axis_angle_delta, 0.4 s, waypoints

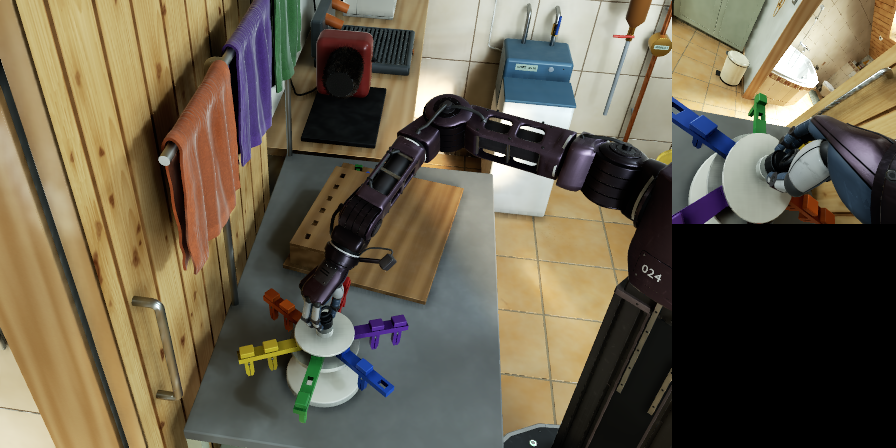R 512 -411 167, -1 0 -100, 100 3 -1, 23, tips 13 21 104, 20 56 105, 6 56 105, -8 36 47, -18 35 43. Base. Camera 1052 212 1093, -51 -57 -65, -75 66 2

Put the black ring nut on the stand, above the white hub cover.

position: 0.1 0.0 -0.8; rotation: 0.12 -0.99 -0.09 0.5; gripper: 0.8; thumb: 0.1 1.6 -0.4; index: -0.1 -0.6 -0.2; middle: 0.0 -0.9 -0.3; ring: 0.0 0.0 0.0; little: 0.1 -0.1 0.1
base: 0.0 0.0 0.0
